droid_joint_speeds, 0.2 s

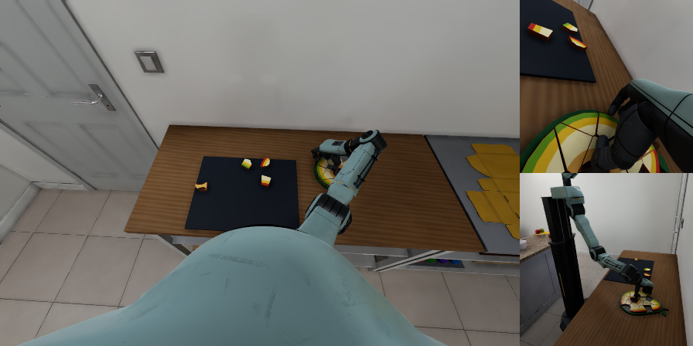R joints 34 41 55 37 -91 -80, 675 -252 870, 0 1 -100, 66 75 1, 27, tips 22 24 130, 23 87 131, 8 54 76, -13 51 67. Torso joints 665. Base. Camera 101 5 1632, 55 4 -83, 7 -100 0

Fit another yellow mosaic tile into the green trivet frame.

[0.00, 0.01, -0.02, 0.00, -0.01, -0.02, 0.75, 0.000, -0.023, 0.005, -0.002, 0.025, 0.005, 0.000, 0.000, 0.000, 0.000, 0.000, 0.000, 0.000, 0.000, 0.000, 0.00]
